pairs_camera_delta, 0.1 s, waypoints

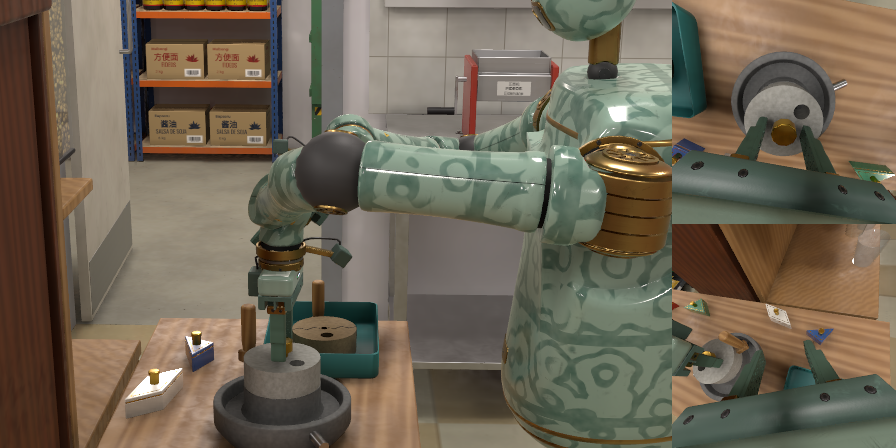R -109 33 1710, -63 77 -7, -42 -26 87, 54. L -77 173 1552, -1 96 28, -12 27 -96, 46. Base. Camera 740, 0 -96 -28

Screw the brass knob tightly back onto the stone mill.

R: position x=+0 y=+0 z=+0 rotation rx=+0.4 ry=-0.7 rz=-0.2 | L: position x=+0 y=+0 z=+0 rotation rx=+0.2 ry=-41.9 rz=-12.1 | base forward=+0 left=+0 turn_left=+0.0
